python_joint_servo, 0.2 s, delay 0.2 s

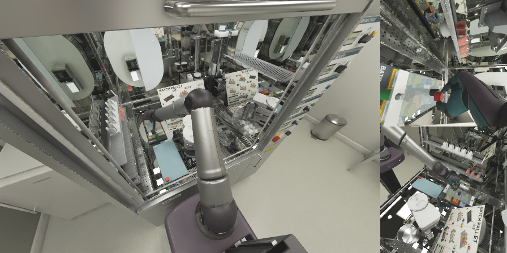R joints 13 52 28 83 27 -6 -102, 756 86 152, 56 -31 -77, 56 82 8, 10, tips 15 28 124, 16 60 125, 6 45 63, -10 43 56, -22 42 51. Torso joints 748. Base. Camera 16 120 785, 63 -29 -72, -42 -91 0
arm.servo_j([0.227, 0.912, 0.494, 1.442, 0.473, -0.102, -1.782])
arm.gripper.move(0.010)
arm.move_thumb(0.015, 0.028, 0.124)
arm.move_index(0.016, 0.060, 0.125)
arm.move_middle(0.006, 0.045, 0.063)
arm.move_ring(-0.010, 0.043, 0.056)
arm.move_little(-0.022, 0.042, 0.051)
torso.move(0.748)
base.move(0.000, 0.000, 0.000)

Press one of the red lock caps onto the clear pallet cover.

arm.servo_j([0.019, 1.152, 0.215, 0.809, 0.423, 0.282, -1.603])
arm.gripper.move(0.000)
arm.move_thumb(0.017, 0.048, 0.117)
arm.move_index(0.019, 0.041, 0.118)
arm.move_ring(-0.010, 0.044, 0.055)
arm.move_little(-0.022, 0.042, 0.050)
